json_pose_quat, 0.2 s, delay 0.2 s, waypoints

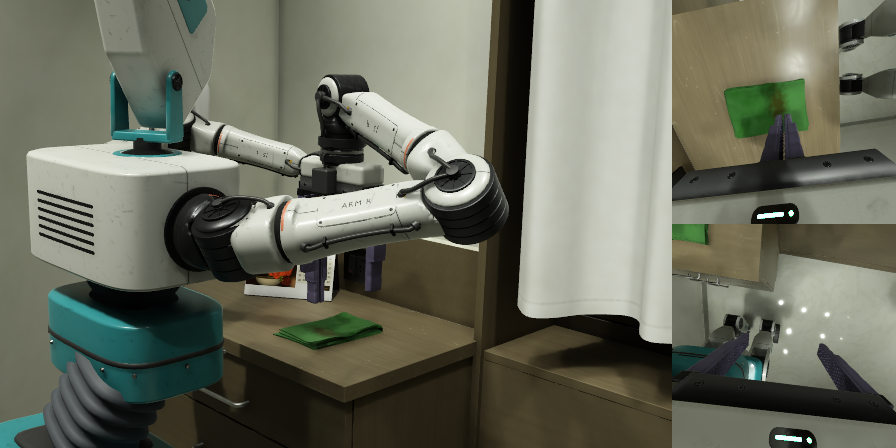R 244 -239 1086, 0 0 -100, 0 -100 0, 128. L 507 98 927, 0 0 -100, -100 2 0, 4. Camera -615 -1120 1405, 68 71 -20, 72 -69 2
{"right": {"position": [0.244, -0.239, 1.086], "rotation": [0.001, -1.000, 0.001, 0.000], "gripper": 0.128}, "left": {"position": [0.507, 0.098, 0.927], "rotation": [0.001, 0.701, -0.713, 0.000], "gripper": 0.004}}

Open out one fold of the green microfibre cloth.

{"right": {"position": [0.244, -0.239, 1.085]}, "left": {"position": [0.479, 0.097, 0.907], "rotation": [0.001, 0.701, -0.713, 0.002], "gripper": 0.038}}
